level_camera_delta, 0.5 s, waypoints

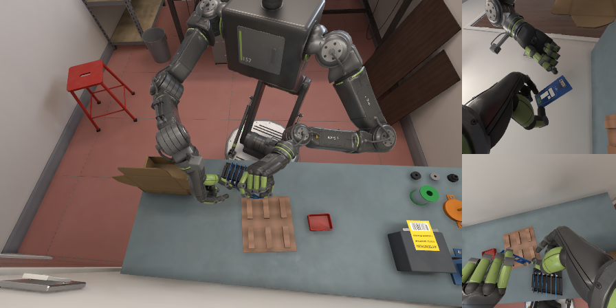R -62 605 194, 73 68 7, -40 51 -76, 5, tips 15 32 124, 16 61 125, 6 43 74, -10 40 66, -21 39 60. L 18 598 165, -18 47 -87, 81 57 13, 18, tips 17 -23 107, 17 -68 108, 6 -43 69, -9 -41 61, -21 -40 55. Base. Camera 813, -7 88 46, 100 8 0

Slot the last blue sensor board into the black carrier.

R538518506496499501499t500500500i500501501m500500500r500500500l500500500 L500500500500500500485t500498499i500505498m500500500r500500500l500500500 B500500500
